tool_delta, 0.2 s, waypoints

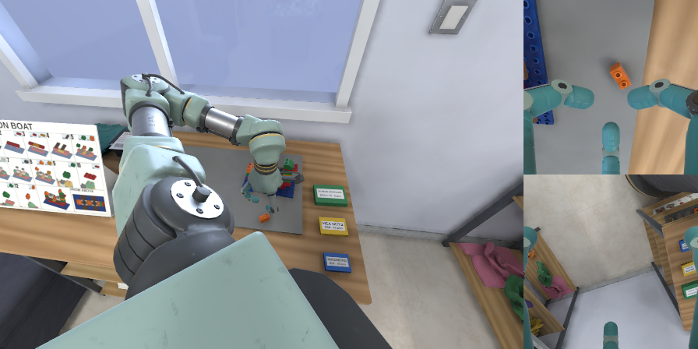R 424 229 -9, 0 100 0, -51 0 86, 142, tips 0 -82 147, 71 41 147, -71 41 147. L 9 524 386, 0 100 0, 40 0 -91, 35, tips 0 26 132, 22 -13 133, -22 -13 132. Base. Head 59 46. Camera 611, 0 72 69, 100 0 0

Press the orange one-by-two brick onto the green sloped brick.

R500500500i500500500 L493506515500500497501t500500500i500500500m500500500 B500500500
